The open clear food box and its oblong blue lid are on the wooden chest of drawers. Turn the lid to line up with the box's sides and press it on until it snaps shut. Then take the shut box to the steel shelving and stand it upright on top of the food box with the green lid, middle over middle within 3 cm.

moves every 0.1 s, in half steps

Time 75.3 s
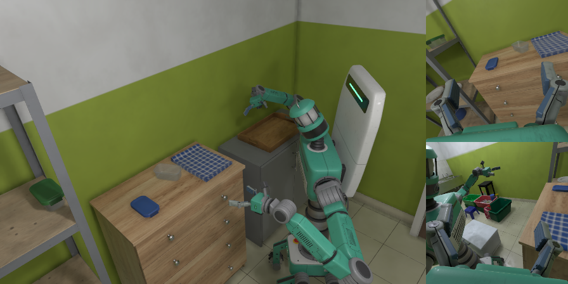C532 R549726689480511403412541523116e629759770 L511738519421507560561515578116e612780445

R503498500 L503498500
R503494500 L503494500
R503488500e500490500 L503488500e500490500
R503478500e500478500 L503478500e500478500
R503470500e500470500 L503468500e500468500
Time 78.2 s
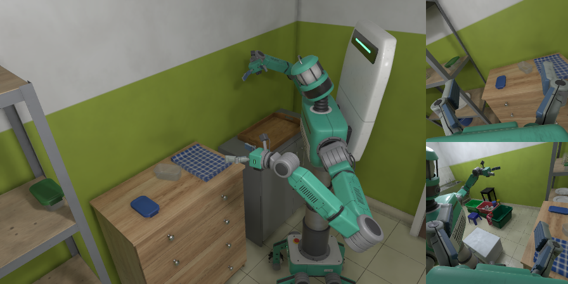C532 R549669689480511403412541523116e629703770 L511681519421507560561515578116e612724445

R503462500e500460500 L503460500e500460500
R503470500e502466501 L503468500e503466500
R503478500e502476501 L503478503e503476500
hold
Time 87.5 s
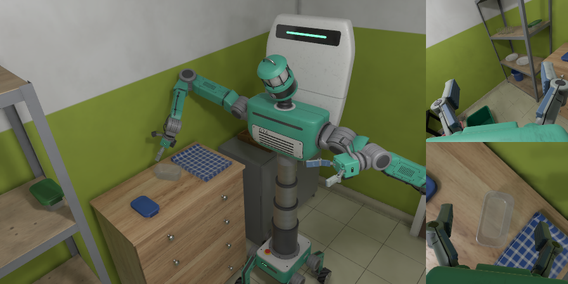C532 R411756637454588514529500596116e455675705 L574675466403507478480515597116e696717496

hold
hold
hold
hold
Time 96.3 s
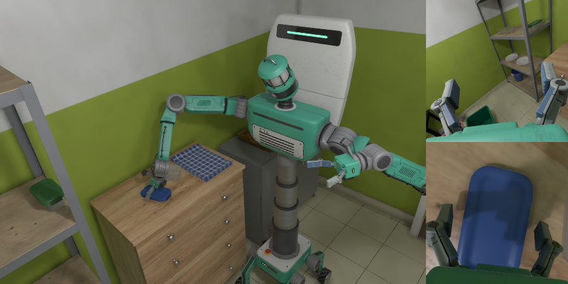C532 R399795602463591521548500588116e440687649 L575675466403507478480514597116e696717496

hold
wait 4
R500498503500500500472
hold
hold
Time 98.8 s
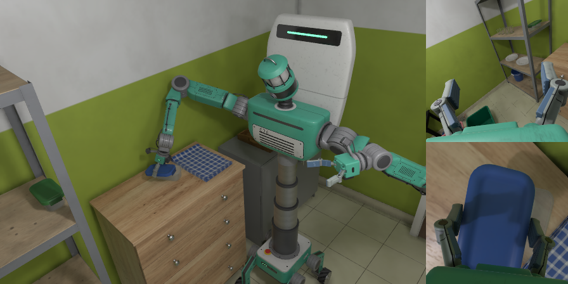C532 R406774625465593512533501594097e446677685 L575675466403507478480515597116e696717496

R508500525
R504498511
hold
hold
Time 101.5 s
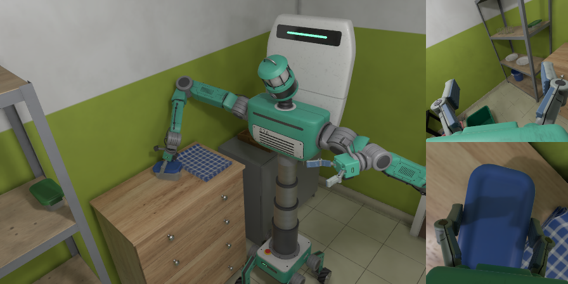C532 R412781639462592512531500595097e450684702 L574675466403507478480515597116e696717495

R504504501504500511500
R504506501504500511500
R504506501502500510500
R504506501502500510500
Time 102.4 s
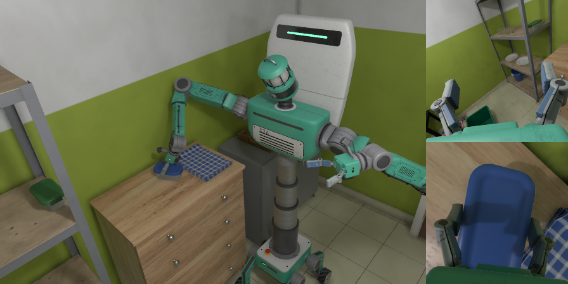C532 R413783639454588515531500595097e448684698 L575675466403507478480515597116e696717495

R499512502
R499518502
R497524503
R496528505
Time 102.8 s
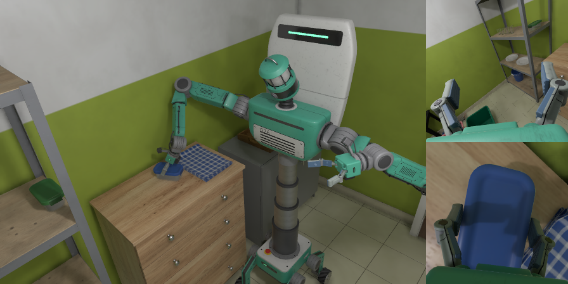C532 R413784639454588515531500595097e448684697 L576675466403507478480515597116e696717495

hold
R496528505
hold
hold
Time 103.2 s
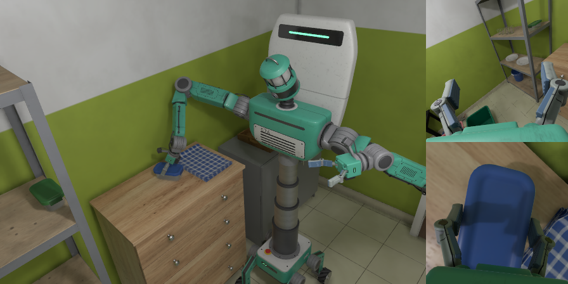C532 R413784639454588515531500595097e448684696 L576675466403507478480514597116e696717495

R499510504e499508504
R499492504e504504511
R500462503e512494523
R503434503e519486531
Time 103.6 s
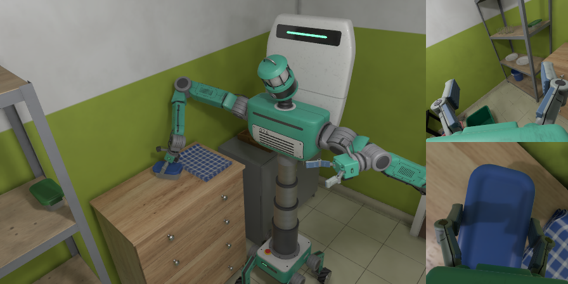C532 R413779639454588515531500595097e449684699 L574675466403507478480515597116e696717495

R509434502e517486524
R507450501500500500500e511488514
R504474501501500498500
R502488501
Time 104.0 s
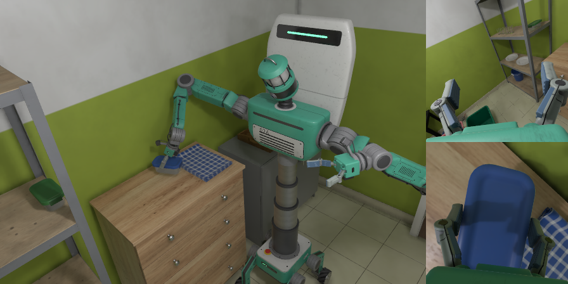C532 R414771639455588514531500595097e452682704 L575675466403507478480515597116e696717496

hold
R502496501
R502494501
R499482494500496500500
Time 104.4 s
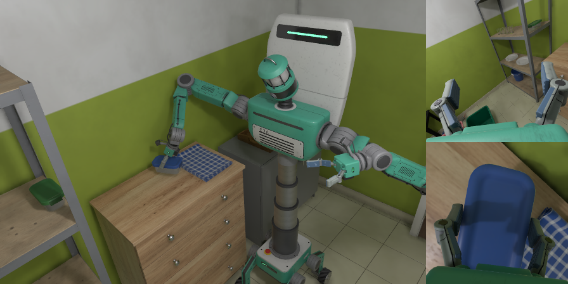C532 R414771639455588515531500595097e452681704 L574675466403507478480515597116e696717496

R496468486500490500500
R495446475500482500500
R492428465500476500500e509478502
R490410456500470500500
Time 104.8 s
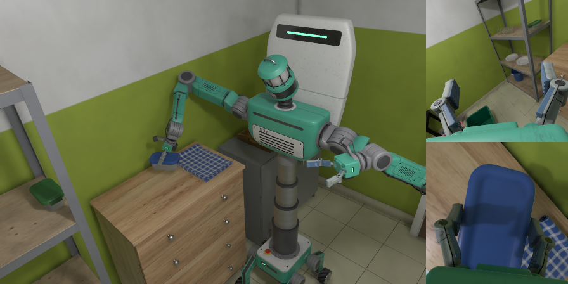C532 R412759633454588508517499599097e453678704 L574675466403507478480515597116e696717496

R488400452500466500500
R486392447499462502500e515458494
R486390447499462502500e513462493
R486392447500462500500e510464488
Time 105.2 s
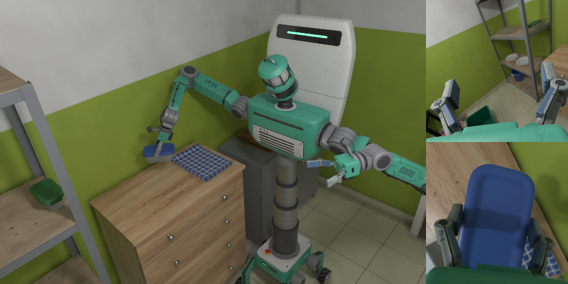C532 R409737622453588495490500599097e457670704 L575675466403507478480515597116e696717496

R486392447500462500500e509462482
R486394447500464500500e508464478
R486392447500464500500
R488392449500462500500
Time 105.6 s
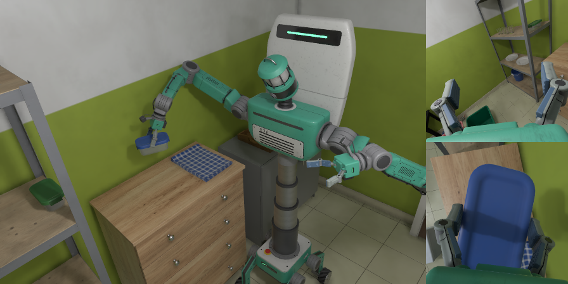C532 R405715610456588483464499593097e459662699 L574675466403507478480515597116e696717496

R488392449499462502500
R488394449499464502500e500472462
R488396449500464500500e497476456
R488406454500468500500
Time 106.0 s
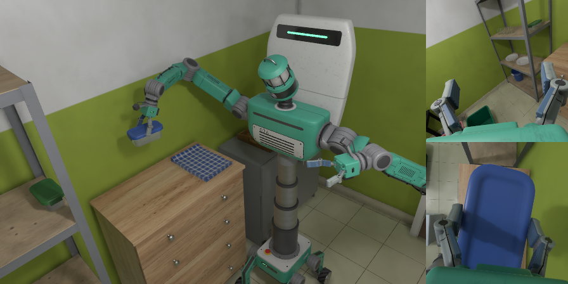C532 R402693599462588472441500580097e459655692 L575675466403507478480515597116e696717496

R489420463499472502500
R493442474499480502500
R497462485499486502500
R499480494
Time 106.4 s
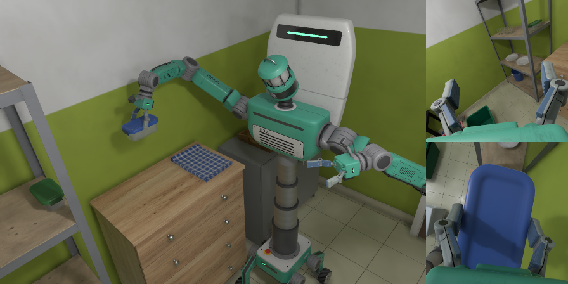C532 R401683593466588467430499572097e459652685 L575675466403507478480515597116e696717496

hold
hold
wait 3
R501498506
hold
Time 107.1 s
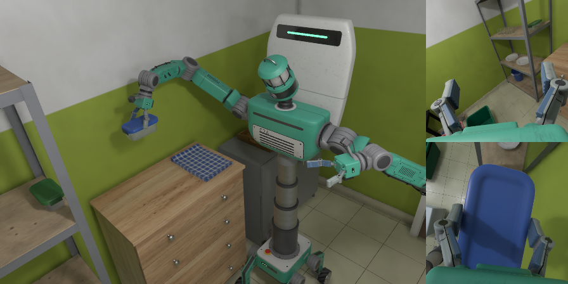C532 R401683593465588467430499572097e459651685 L575675466403507478480515597116e696717496

hold
hold
hold
B507500500
B521500500
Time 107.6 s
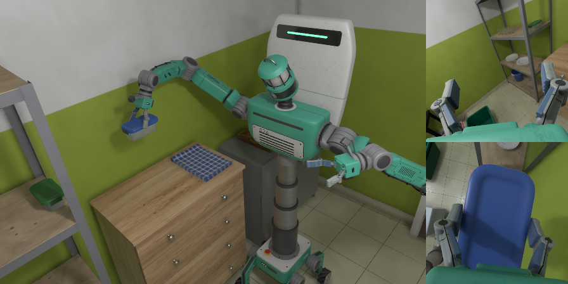C532 R400682593465588467430499572097e459652684 L574674465403507478480515597116e695717495

B536500500
B548500500
B556499500
R499498502501500498500 B562499500
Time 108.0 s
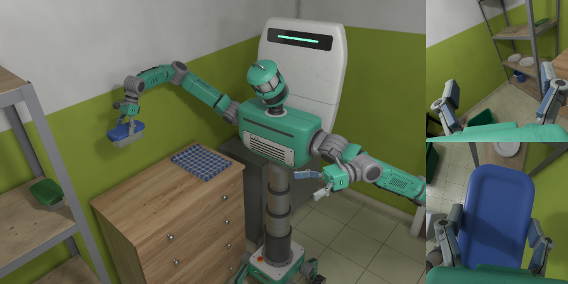C532 R385683577466588467430499572097e445652671 L558675449403507478480514597116e682717482

B562499500
B559500499
R503496505 B551500499
B539500500
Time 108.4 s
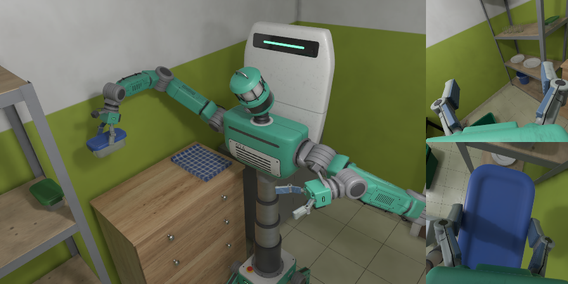C532 R369683563466588468430500572097e428651654 L542675435403507479480514597116e664717465

B525500500
B512500500
B510500500
B519500500
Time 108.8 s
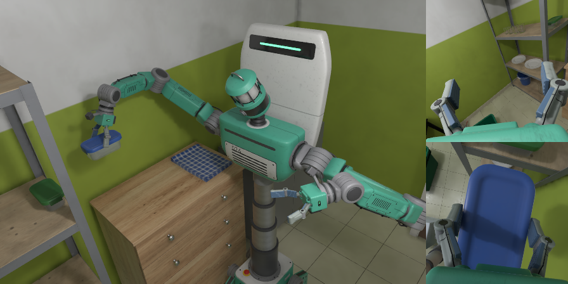C532 R364682558465588467430500572097e422652649 L538674430403507479480515597116e659718460

R498498499 B534500500
B546499500
B556499500
B561499500
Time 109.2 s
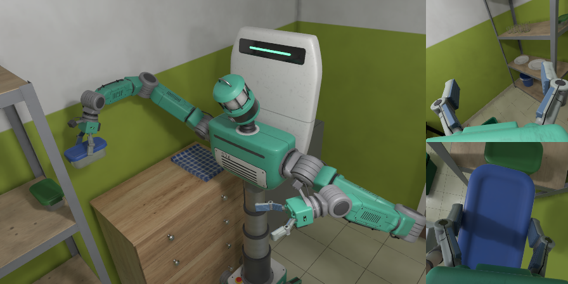C532 R348683543466588468430499572097e410651636 L522675415403507479480514597116e646717447

B562500500
B558500500
B551500499
B539500499
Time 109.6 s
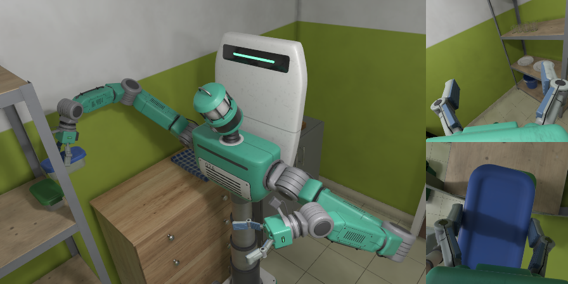C532 R332683526466588468430499572097e392651620 L505675398403507479480514597116e629717430

B525500500
B511500500
hold
hold
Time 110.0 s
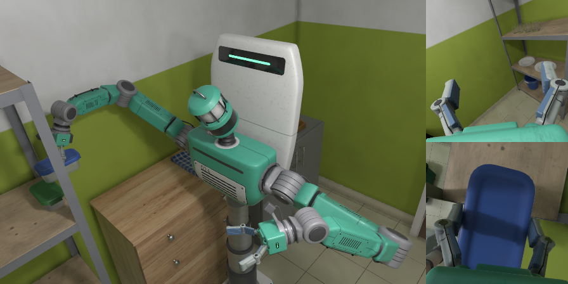C532 R329683524466588468431499572097e388651615 L503675396403507479480515597116e624718425

hold
hold
hold
hold
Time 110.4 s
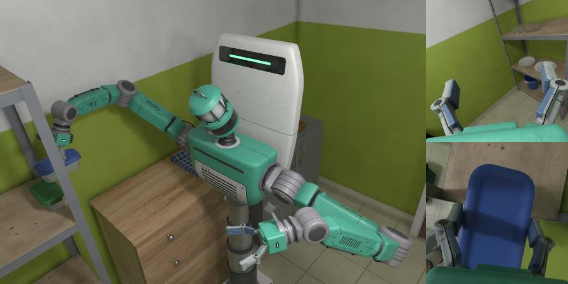C532 R329683524466588468430499572097e388651615 L502675396403507479480514597116e624717425

hold
hold
hold
hold
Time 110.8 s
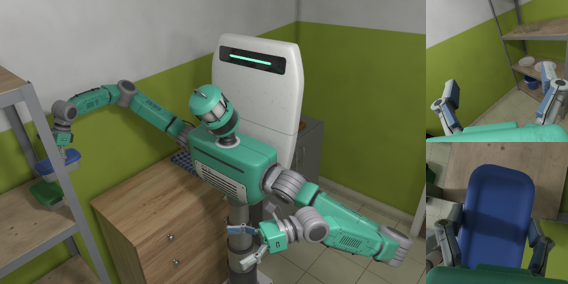C532 R329683524466588468430499572097e388651615 L502675396403507479480515597116e624717425

R491500498500508500500
R481502495500520500500
R468506489499534502500
R456510485499544502500
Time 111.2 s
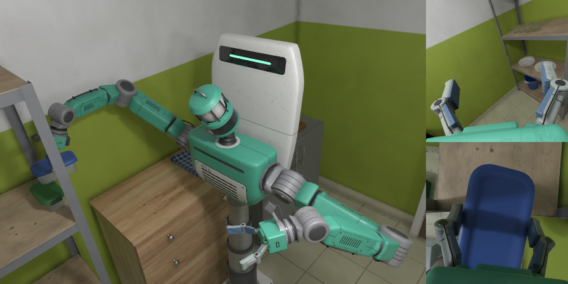C532 R324684522460588474444500583097e388649610 L502675396403507479480515597116e624717425

R445512482500552503500
R441514481500558503500
R445520482500554503500
R454530486499546502500
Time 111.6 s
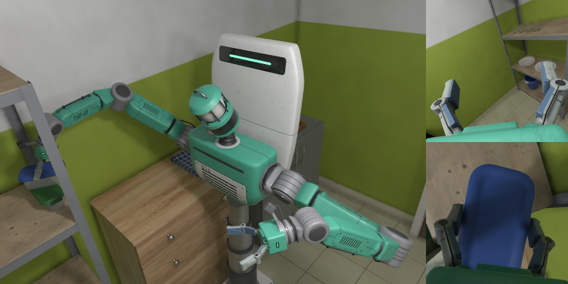C532 R312689518453588491480499598097e388646593 L502675396403507479480514597116e624717425

R474536494499530502500e488516454
R492538501499514502500
R499532507
R502522507
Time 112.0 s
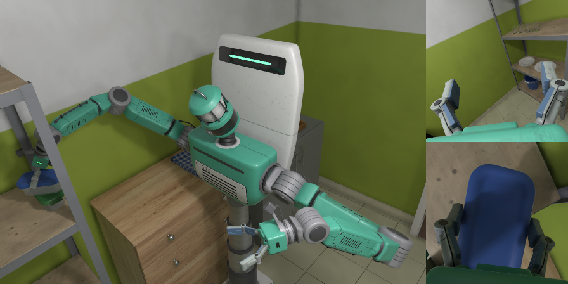C532 R309696517451587495490500599097e386648588 L503675396403507479480514597116e624717425

R502510507
R502508504
hold
hold
R500508503500500500518
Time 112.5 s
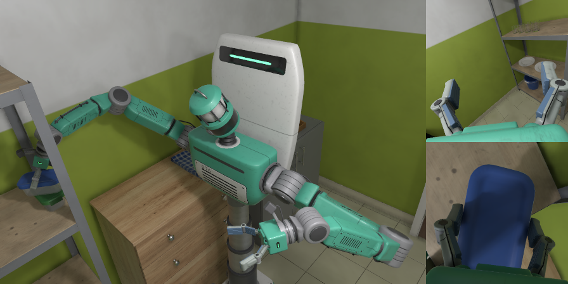C532 R310696517451587495490500599097e386649589 L503675396403507479480514597116e624717425

hold
hold
hold
hold
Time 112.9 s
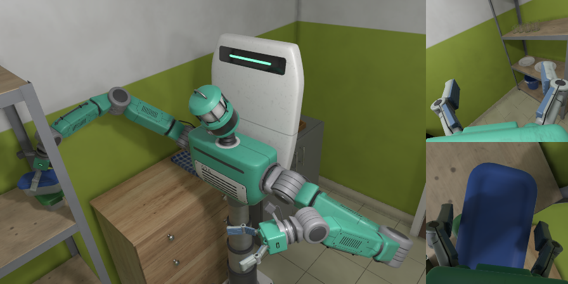C532 R310698517452587495490500599116e386649589 L502675396403507479480514597116e624717425

hold
R503494505
R502482504
R500466503
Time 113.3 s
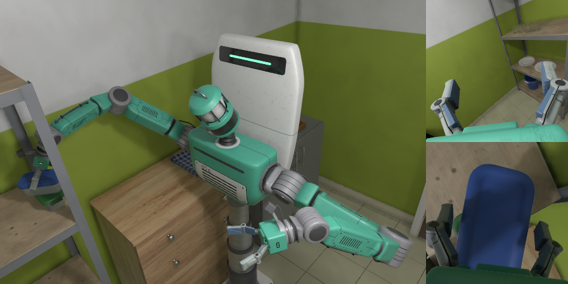C532 R310696517451587495490500599116e386648589 L503675396403507479480515597116e624717425

R502440504500498500500
R510426510500496500500
R532432531500484500500
R554452554500472500500e512488587
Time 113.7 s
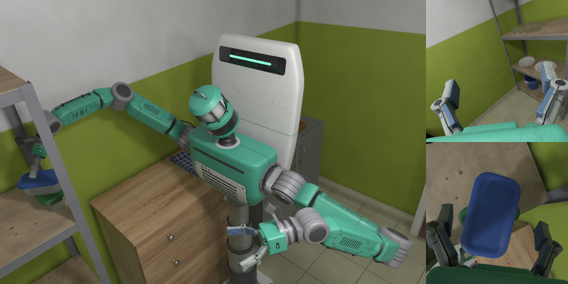C532 R314683520452587492482499598116e389645591 L503675395403507479480514597116e624717425

R564472567500468500500
R559486563498470499500
R545496547500476497500
R527498530501484498500
